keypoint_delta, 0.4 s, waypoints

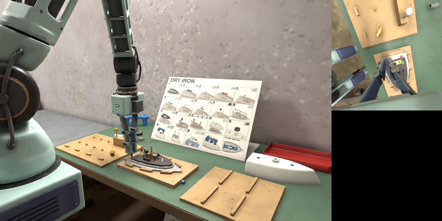R -124 299 740, 0 100 0, 60 0 80, 10. Base. Camera 1204, 0 23 97, 100 2 0

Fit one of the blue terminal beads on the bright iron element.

R500503500506499508494499492
